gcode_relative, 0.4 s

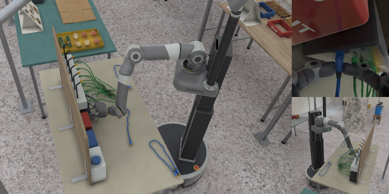R 717 232 859, 88 -22 -43, 29 -48 83, 8, tips 0 -19 157, 30 95 176, 0 12 160, -30 95 176. Base. Camera 232 1498 2454, 5 -68 -73, -98 -17 9

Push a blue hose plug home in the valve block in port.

G91 G1 X0.6 Y0.0 Z0.3 A0.0 B0.0 C0.0 S11.8
M100 (thumb) 0.0 -20.4 10.2
M100 (middle) 0.0 31.7 21.0
